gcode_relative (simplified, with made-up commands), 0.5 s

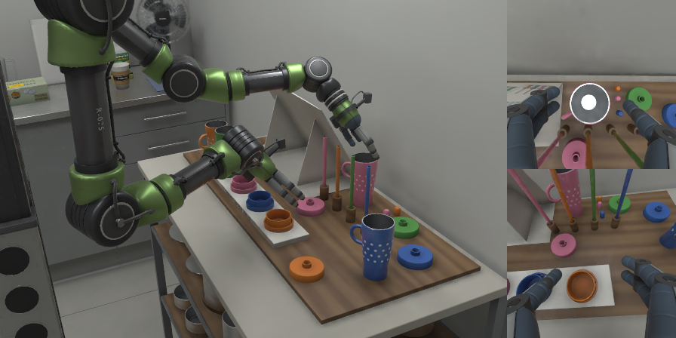R 518 -35 1043, 64 1 -77, 0 -100 0, 86, tips 0 -52 145, 12 51 146, -12 51 147. L 777 16 1086, 50 -5 -87, -9 -100 0, 92, tips 0 55 145, 12 -53 147, -12 -54 147. Base. Camera -38 -1155 1698, 35 83 -43, 91 -40 -4

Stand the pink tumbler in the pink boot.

T1 G91 G1 X0.0 Y0.0 Z0.0 A0.0 B0.0 C0.0 S86.0
T2 G91 G1 X0.4 Y0.1 Z-31.8 A0.0 B0.0 C0.0 S78.6
T2 M100 (thumb) 0.0 -7.7 -0.3
T2 M100 (index) 0.0 6.4 0.0
T2 M100 (middle) 0.0 6.8 -0.3
